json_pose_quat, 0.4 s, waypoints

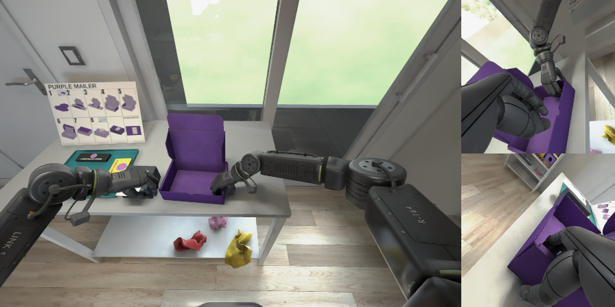R 496 27 832, 0 4 -100, 3 100 4, 40, tips 13 13 104, 18 65 105, 3 65 105, -11 66 102, -23 67 92. L 401 225 986, 13 -21 -97, -53 81 -25, 3, tips 13 -32 104, 18 -47 105, 3 -48 105, -11 -47 102, -23 -50 92. Base. Head 0 45. Camera 135 1 1415, 71 0 -71, 0 -100 0
{"right": {"position": [0.496, 0.027, 0.832], "rotation": [0.001, -0.014, -1.000, -0.020], "gripper": 0.040, "thumb": [0.013, 0.013, 0.104], "index": [0.018, 0.065, 0.105], "middle": [0.003, 0.065, 0.105], "ring": [-0.011, 0.066, 0.102], "little": [-0.023, 0.067, 0.092]}, "left": {"position": [0.401, 0.225, 0.986], "rotation": [0.034, -0.286, 0.950, -0.123], "gripper": 0.003, "thumb": [0.013, -0.032, 0.104], "index": [0.018, -0.047, 0.105], "middle": [0.003, -0.048, 0.105], "ring": [-0.011, -0.047, 0.102], "little": [-0.023, -0.050, 0.092]}, "base": [0.000, 0.000, 0.000], "head": [-0.001, 0.785]}

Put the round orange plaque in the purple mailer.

{"right": {"position": [0.492, 0.009, 0.900], "rotation": [-0.005, -0.073, -0.997, -0.027], "index": [0.018, 0.066, 0.105], "middle": [0.003, 0.064, 0.105]}, "left": {"gripper": 0.004, "thumb": [0.013, -0.031, 0.105], "middle": [0.003, -0.049, 0.105], "ring": [-0.011, -0.048, 0.103]}, "head": [-0.001, 0.784]}
